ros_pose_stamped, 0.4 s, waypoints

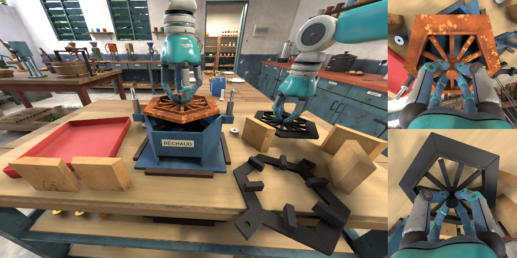R 563 -241 84, 0 0 -100, -100 -5 0, 14, tips 0 -17 121, 15 0 122, 0 11 122, -12 0 122. L 481 70 167, 0 1 -100, 41 -91 -1, 15, tips 0 15 123, 15 0 123, 0 -14 123, -13 0 123. Base. Head 6 32. Camera 168 9 271, 85 9 -53, 10 -100 0
right_pose: {position: {x: 0.5626, y: -0.2415, z: 0.0844}, orientation: {x: 0.724, y: -0.690, z: 0.002, w: 0.002}}
right_gripper: {position: 0.0145}
right_thumb: {thumb_x: 0.0000, thumb_y: -0.0168, thumb_z: 0.1214}
right_index: {index_x: 0.0151, index_y: 0.0000, index_z: 0.1223}
right_middle: {middle_x: 0.0000, middle_y: 0.0111, middle_z: 0.1221}
right_ring: {ring_x: -0.0121, ring_y: 0.0000, ring_z: 0.1222}
left_pose: {position: {x: 0.4808, y: 0.0695, z: 0.1671}, orientation: {x: -0.978, y: -0.207, z: 0.000, w: 0.006}}
left_gripper: {position: 0.0146}
left_thumb: {thumb_x: 0.0000, thumb_y: 0.0145, thumb_z: 0.1229}
left_index: {index_x: 0.0155, index_y: 0.0000, index_z: 0.1230}
left_middle: {middle_x: 0.0000, middle_y: -0.0135, middle_z: 0.1229}
left_ring: {ring_x: -0.0127, ring_y: 0.0000, ring_z: 0.1226}
base: {forward: 0.0000, left: 0.0000, turn_left: 0.000}
head: {pan: 0.100, tilt: 0.551}

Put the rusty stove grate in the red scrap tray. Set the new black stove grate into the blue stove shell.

right_pose: {position: {x: 0.5617, y: -0.2413, z: 0.0883}, orientation: {x: 0.724, y: -0.690, z: 0.003, w: 0.001}}
right_gripper: {position: 0.0000}
right_thumb: {thumb_x: 0.0010, thumb_y: 0.0121, thumb_z: 0.0987}
right_index: {index_x: -0.0239, index_y: 0.0010, index_z: 0.0843}
right_middle: {middle_x: 0.0020, middle_y: -0.0239, middle_z: 0.0901}
right_ring: {ring_x: 0.0239, ring_y: 0.0010, ring_z: 0.0902}
left_pose: {position: {x: 0.4797, y: 0.0699, z: 0.1995}, orientation: {x: -0.978, y: -0.207, z: -0.001, w: 0.005}}
left_gripper: {position: 0.0000}
left_thumb: {thumb_x: 0.0000, thumb_y: -0.0165, thumb_z: 0.0989}
left_index: {index_x: -0.0255, index_y: 0.0000, index_z: 0.0860}
left_middle: {middle_x: 0.0000, middle_y: 0.0244, middle_z: 0.0860}
left_ring: {ring_x: 0.0252, ring_y: 0.0000, ring_z: 0.0866}
base: {forward: 0.0001, left: 0.0000, turn_left: 0.000}
